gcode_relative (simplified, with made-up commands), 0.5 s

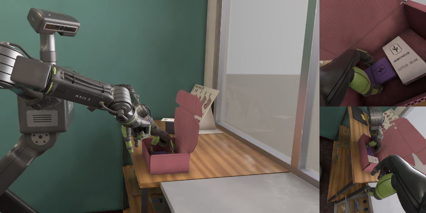R 334 -302 153, 9 15 -99, 49 86 17, 18, tips 15 24 124, 15 70 125, 6 44 75, -10 40 66, -21 39 59. L 489 -36 19, 1 0 -100, -100 0 -1, 52, tips 16 -11 125, 24 -78 125, 6 -78 125, -10 -43 56, -22 -42 51. Base. Camera 245 -1168 444, 20 97 -17, 98 -20 2

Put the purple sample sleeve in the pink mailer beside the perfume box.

T1 G91 G1 X0.0 Y0.0 Z0.0 A0.0 B0.0 C0.0 S17.7
T2 G91 G1 X0.1 Y0.1 Z-2.1 A0.0 B0.0 C0.0 S65.3
T2 M100 (thumb) -1.3 31.1 3.0
T2 M100 (index) 1.7 -21.1 1.2
T2 M100 (middle) 0.7 -20.2 2.4
T2 M100 (ring) 0.1 0.7 1.6
T2 M100 (little) -0.2 1.0 2.0
